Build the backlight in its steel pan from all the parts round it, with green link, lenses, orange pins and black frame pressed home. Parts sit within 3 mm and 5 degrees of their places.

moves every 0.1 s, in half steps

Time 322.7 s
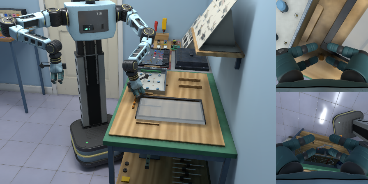C528 R387666584499600500487500599028t519478609i519522609m481523609r481477609e320592613 L505689589526596510538500407018t519518609i519483608m481483608r481517608e517614652

hold
Lt500495500i500504500m500505500r500495500
L500500502t500495500i500505500m500505500r500495500
Lm500505500r500495500
Lt500496500i500505500m500505500r500495500
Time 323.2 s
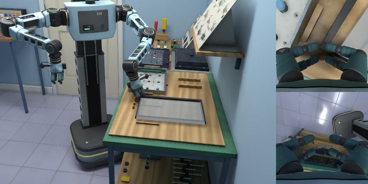C528 R387666584499600500487500599028t519478609i519522609m481523609r481477609e320592613 L505690589526596510538500407012t519514609i519486609m481486609r481514609e517615652

L502500502t500499499i500501499m500502499r500498499
Lt500498498i500503497m500504497r500496497
Lt500497497i500505496m500506495r500494495
Li500506496m500507495r500493495
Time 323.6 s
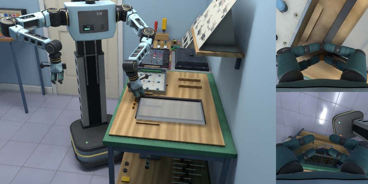C528 R387666584499600500487500599028t519478609i519522609m481523609r481477609e320592613 L505690589526596510538500407006t519511607i519489607m481487609r481512608e517615652

L502498502
L502494502i500502499
L502490502
L500484502
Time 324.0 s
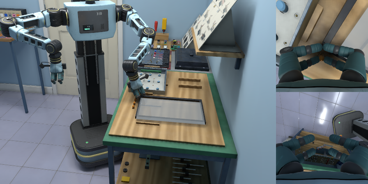C528 R387666584499600500487500599028t519478609i519522609m481523609r481477609e320592613 L505689589526596510538500407000t519509606i519493604m481488608r481511608e517614652

L502472509
L504452519500502500500
L514446546500508500500
L525456581500516502500
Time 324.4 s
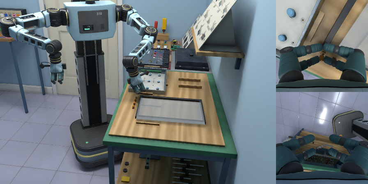C528 R387666584499600500487499599028t519478609i519522609m481523609r481477609e320592613 L506683591526596509536499407000t519509606i519493604m481488608r481511608e522612654

L536474617500522500500
L541488638502524500500
L542498644502526500500
L540506642504524501500
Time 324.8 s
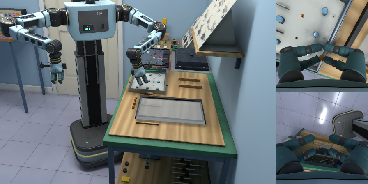C528 R387666584499600500487500599028t519478609i519522609m481523609r481477609e320592613 L512679611527596505524498403000t519509606i519493604m481488608r481511608e537609671

L535518620502522500500
L525536590504516499500
L515540554
L506528526
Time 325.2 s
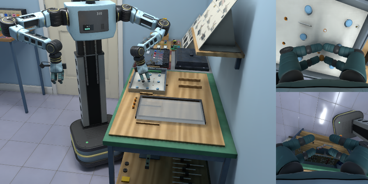C528 R387666584499600500487500599028t519478609i519522609m481523609r481477609e320592613 L516684628528596503513499401000t519509606i519493604m481488608r481511608e543608685

L502512511500502500500
hold
hold
hold
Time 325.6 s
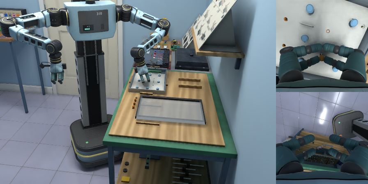C528 R387666584499600500487500599028t519478609i519522609m481523609r481477609e320592613 L517686629528596503512499401000t519509606i519493604m481488608r481511608e544608686

hold
L502504502
L502508502
L501512504
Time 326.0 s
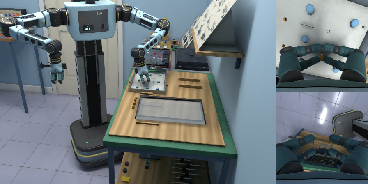C528 R387666584499600500487500599028t519478609i519522609m481523609r481477609e320592613 L517686629528596503512499401000t519509606i519493604m481488608r481511608e544609686

L502512502
L500510502
L500506502
L500504502
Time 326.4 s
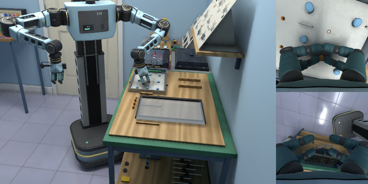C528 R387666584499600500487500599028t519478609i519522609m481523609r481477609e320592613 L517688629528596503512499401000t519509606i519493604m481488608r481511608e543609686

L500504502
hold
hold
hold
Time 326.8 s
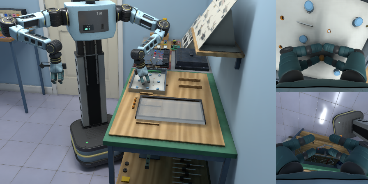C528 R387666584499600500487500599028t519478609i519522609m481523609r481477609e320592613 L517689629528596503512499401000t519509606i519493604m481488608r481511608e543610686

L502500502
L502502502t500501501i500498502m500504497r500497498
Lt500504502i500494503m500500499r500501500
Lt500506503i500492504m500497501r500504501
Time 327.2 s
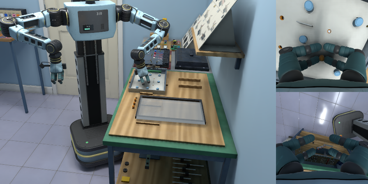C528 R387666584499600500487500599028t519478609i519522609m481523609r481477609e320592613 L517689629528596503512499401005t519511607i519490606m481487608r481512608e543610686

Li500493503m500497501r500504501
Lm500497501r500503501
Lm500497501r500503501
hold
L500494502r500502501
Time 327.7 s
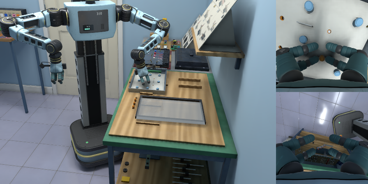C528 R387666584499600500487500599028t519478609i519522609m481523609r481477609e320592613 L517689629528596503512499401014t519515609i519485609m481485608r481516609e543610686

L500488502502500502500m500498501
L500488502m500499501r500500501
Lm500501500r500499500
Lm500501500
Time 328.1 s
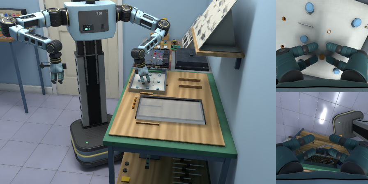C528 R387666584499600500487500599028t519478609i519522609m481523609r481477609e320592613 L517687629527596503512500401014t519515609i519485609m481483609r481517609e543609687

L500498502
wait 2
Lt500495501i500504501m500505500r500495500
hold
Lt500495500i500505500m500505500r500495500
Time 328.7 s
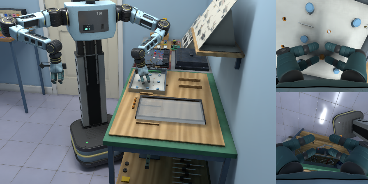C528 R387666584499600500487500599028t519478609i519522609m481523609r481477609e320592613 L517687629527596504512500401009t519512610i519487609m481487609r481513609e543609687

Lt500494500i500505500m500505500r500495500
Lt500494500i500505500m500505500r500495500
Lt500495500i500505500m500500499r500500499
L502506502t500500499i500501500m500501499r500499499
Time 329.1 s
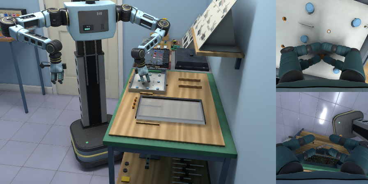C528 R387666584499600500487500599028t519478609i519522609m481523609r481477609e320592613 L517687629527596504512500401000t519506610i519492610m481490610r481510610e543609687

L502516502t500498497i500503497m500505496r500495496
L502524502t500499498i500501498m500504498r500496498
L500530502t500498498i500503497m500505498r500495498
L502530502t500499500i500501499m500503500r500497500
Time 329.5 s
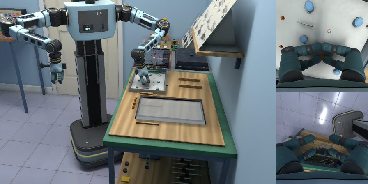C528 R387666584499600500487500599028t519478609i519522609m481523609r481477609e320592613 L517689629526596503512500401000t519506608i519493608m481490607r481510607e543609686

L502528502500500498500
L502516502
L502500502
L502494502
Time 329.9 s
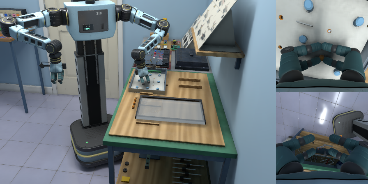C528 R387666584499600500487500599028t519478609i519522609m481523609r481477609e320592613 L517689629526597503512500401000t519506609i519492608m481490606r481510606e543610687

L502494502
hold
hold
Lr500497499
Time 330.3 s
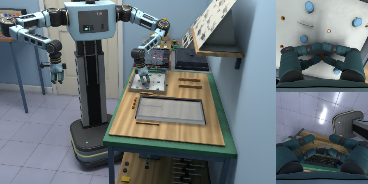C528 R387666584499600500487500599028t519478609i519522609m481523609r481477609e320592613 L517688629527596503512500401000t519506609i519492608m481490609r481510609e543609687

hold
Lt500500499
Lt500503500i500498500m500500499r500500499
Lt500508500i500493500m500495500r500505500
Lt500512500i500490500m500492500r500508500
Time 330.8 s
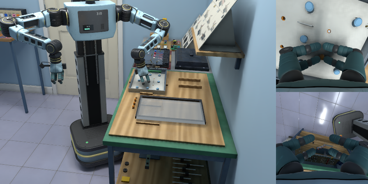C528 R387666584499600500487500599028t519478609i519522609m481523609r481477609e320592613 L517688629527596503512500401005t519510609i519489608m481488608r481512608e543609686

L502502502i500491501m500492501r500508501
Lt500506500
hold
Lm500499500r500501500
Li500499500
L500496502
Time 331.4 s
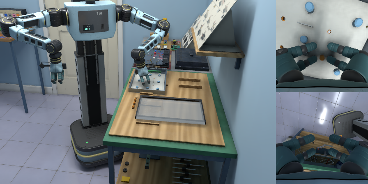C528 R387666584499600500487500599028t519478609i519522609m481523609r481477609e320592613 L517688629527596504512500401020t519518609i519482609m481481609r481519609e543609686

L500488500
L497466493500502500500
L494446480498506500500e501480486
L484444445498516498500e491482457
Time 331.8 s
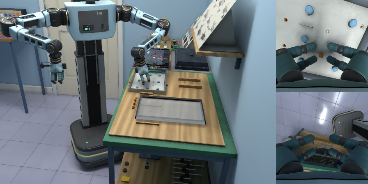C528 R387666584499600500487500599028t519478609i519522609m481523609r481477609e320592613 L517684628527596503511500401021t519518609i519481609m481481609r481519609e544608686

L476454406497526493500
L468474376498536491500
L463486361498540491500
L462494356496542489500
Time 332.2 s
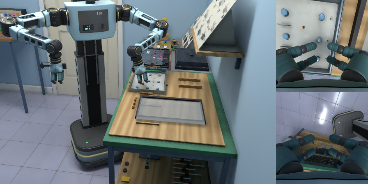C528 R387666584499600500487500599028t519478609i519522609m481523609r481477609e320592613 L513678610531595497494499400021t519519609i519481609m481481609r481519609e538607672

L460496356496542489500
L461498360497540487500
L462504367497538487500
L471522393496532489500
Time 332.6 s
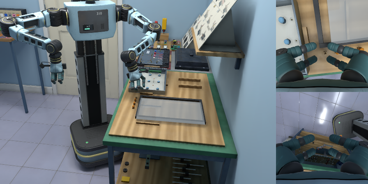C528 R387666584499600500487500599028t519478609i519522609m481523609r481477609e320592613 L507678586536593490471501404021t519519609i519481609m481481609r481519609e525608655

L480538424495524493500
L490536461
hold
hold
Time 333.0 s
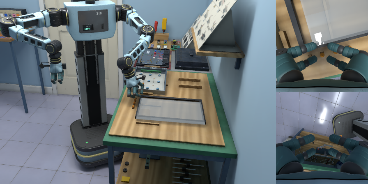C528 R387666584499600500487500599028t519478609i519522609m481523609r481477609e320592613 L504683575537592485462501408021t519519609i519481609m481481609r481519609e516610649

hold
hold
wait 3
L501500504
hold
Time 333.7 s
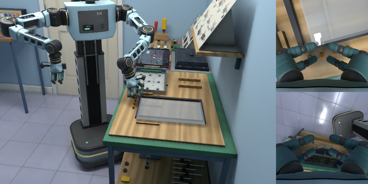C528 R387666584499600500487500599028t519478609i519522609m481523609r481477609e320592613 L504683575537591484461500408021t519519609i519481609m481481609r481519609e516610650

hold
L502510502
L500520502
L500528502500500498500
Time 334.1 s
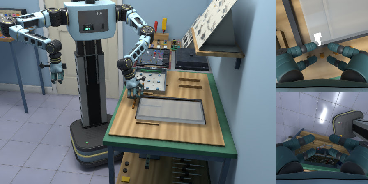C528 R387666584499600500487500599028t519478609i519522609m481523609r481477609e320592613 L504686575537591484461500408021t519519609i519481609m481481609r481519609e516611649

L500528502
hold
L502508502
hold
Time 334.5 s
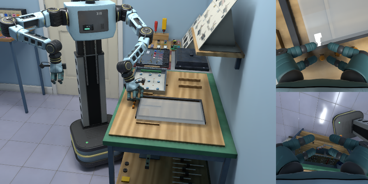C528 R387666584499600500487500599028t519478609i519522609m481523609r481477609e320592613 L504689575538591485461501408021t519519609i519481609m481481609r481519609e514613649

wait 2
L500500502t500495500i500505500m500505500r500495500
hold
L502502502i500505500m500505500r500495500
L502500502t500495500i500505500m500505500r500495500
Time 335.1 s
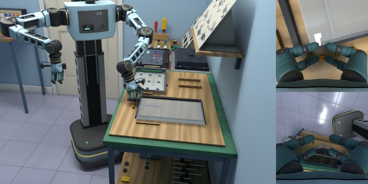C528 R387666584499600500487500599028t519478609i519522609m481523609r481477609e320592613 L504689575538591485461501408012t519514609i519486609m481485609r481515609e514613649

Lt500499500i500502499m500502499r500498499
Lt500498498i500504497m500504497r500496497
Lt500497497i500506495m500507495r500493495
Lt500496497i500506495m500507495r500493495
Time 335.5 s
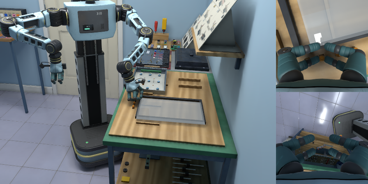C528 R387666584499600500487500599028t519478609i519522609m481523609r481477609e320592613 L504689575538591485461501408005t519511607i519490607m481488608r481512608e514613649

L502496502t500496498i500505497m500507495r500493495
L502492502i500503499m500507496r500493496
L502486502t500499500
L501478504
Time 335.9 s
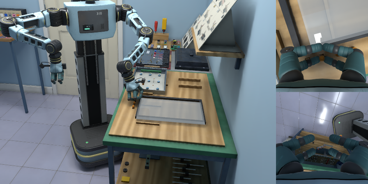C528 R387666584499600500487500599028t519478609i519522609m481523609r481477609e320592613 L504688575538591485461500408000t519508606i519494605m481488608r481512608e514612649

L504458509500502500500t500503503i500495504m500501501r500499501
L514440521500506500500
L533438554500516502500i500496504m500502501r500498501
L556450590502528502500
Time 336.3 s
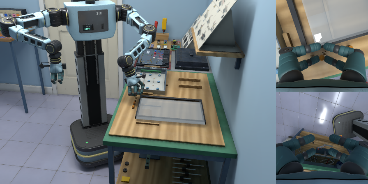C528 R387666584499600500487499599028t519478609i519522609m481523609r481477609e320592613 L506680578537591483458500409004t519511608i519490608m481487610r481512610e521608652

L573472623502538502500
L582488637504542501500m500504499r500497499
L583498641502542500500m500504498r500496498
L581502641502542500500
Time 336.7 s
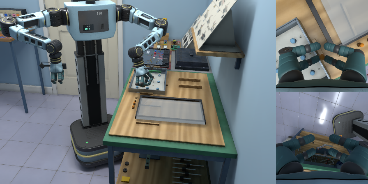C528 R387666584499600500487500599028t519478609i519522609m481523609r481477609e320592613 L518676599532591475439500421005t519511609i519490609m481488611r481512611e540603674

L576510636502542500500
L571522624502538498500m500504497r500495497
L553540594500528498500m500505497
L532554558500518498500
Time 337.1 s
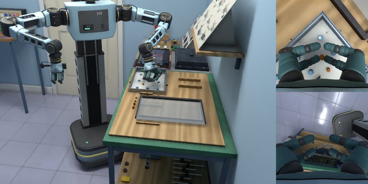C528 R387666584499600500487500599028t519478609i519522609m481523609r481477609e320592613 L530679619526591468423500436005t519511609i519490609m481488611r481512611e548599699

L514544528m500505496r500495496
hold
Lr500494496
Lm500505496
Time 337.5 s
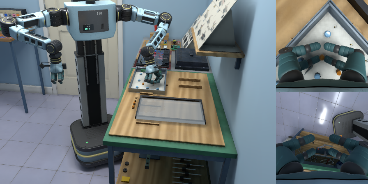C528 R387666584499600500487499599028t519478609i519522609m481523609r481477609e320592613 L532685622526591468420501440005t519511609i519490609m481488610r481512610e548600701

Lm500506496r500494496
L500500502
Lm500506496
Lm500506495r500494495
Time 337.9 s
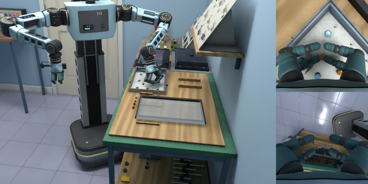C528 R387666584499600500487500599028t519478609i519522609m481523609r481477609e320592613 L532685622526591468420501439005t519511609i519490609m481488610r481512610e548600701

L498502502
L497504503m500507495r500493495
L497506503
L498508502
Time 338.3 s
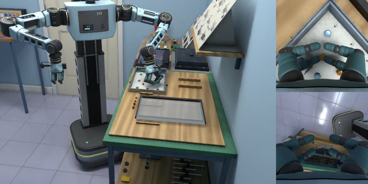C528 R387666584499600500487500599028t519478609i519522609m481523609r481477609e320592613 L531686622526591468420501439005t519511609i519490609m481488609r481511609e548601701

L500508502
L500506502
L500504502
Lm500508495r500492495
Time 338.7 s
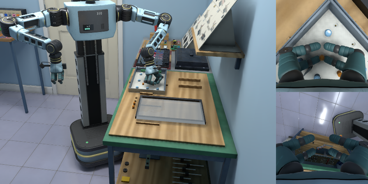C528 R387666584499600500487500599028t519478609i519522609m481523609r481477609e320592613 L531687622526591468421501439005t519511609i519490609m481488609r481511609e548601701

hold
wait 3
L498500500
hold
Lm500509495r500491495
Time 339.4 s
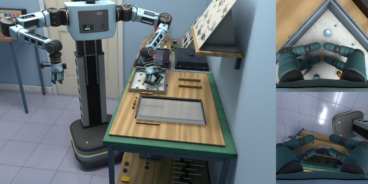C528 R387666584499600500487500599028t519478609i519522609m481523609r481477609e320592613 L531687622526591468420501439005t519511609i519490609m481489609r481511609e548601700

hold
L500498502
hold
Lm500509494
Lt500505501i500495500m500504495r500496495
L500500502r500497495
L500502502m500503495r500498495
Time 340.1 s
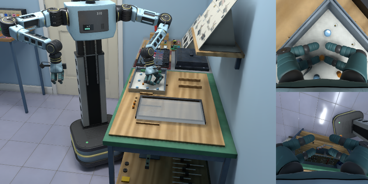C528 R387666584499600500487500599028t519478609i519522609m481523609r481477609e320592613 L531687622526591468420501439013t519515609i519486609m481488608r481512608e548601700

Lm500502496r500498496
Lr500498497
Lm500501498r500499498
Lm500500499
Lr500500499
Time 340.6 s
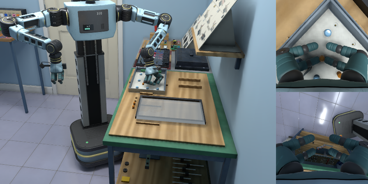C528 R387666584499600500487500599028t519478609i519522609m481523609r481477609e320592613 L531688622526591468420501439015t519516610i519485609m481488607r481513606e548601700

Lm500499500r500500501
L500494500500500502500r500501501
L500488500m500499501
Lm500499501r500501501
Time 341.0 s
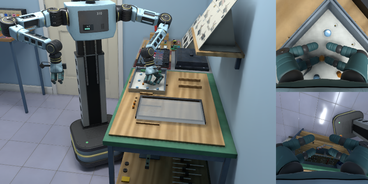C528 R387666584499600500487500599028t519478609i519522609m481523609r481477609e320592613 L531687622525591468420500439015t519516610i519485609m481486607r481514607e548601701

Lm500498502
Lr500502502
hold
hold
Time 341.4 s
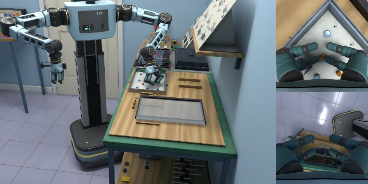C528 R387666584499600500487500599028t519478609i519522609m481523609r481477609e320592613 L531686622525591468420500439015t519516610i519485609m481485609r481515609e548601701

Lt500494500i500505500m500504501r500495501
Lr500495500
Li500505500m500505500r500495500
Lt500494500i500505500m500505500r500495500
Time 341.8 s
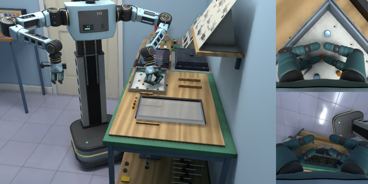C528 R387666584499600500487500599028t519478609i519522609m481523609r481477609e320592613 L531686622525591468420500439005t519510610i519489609m481489609r481511609e548601701

Lt500494500i500505500m500505500r500495500
Li500505500m500499500r500500499
L500504502t500499499i500501499m500502499r500498499
L500516500t500500498i500502498m500503498r500497498e499502487
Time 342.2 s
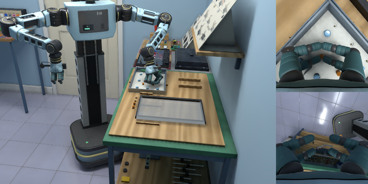C528 R387666584499600500487500599028t519478609i519522609m481523609r481477609e320592613 L531686622525591468420500439000t519506610i519492610m481490609r481509609e548601701

L500524502e499502485
L500530502
L502530502t500499499i500501499m500503499
L502528502
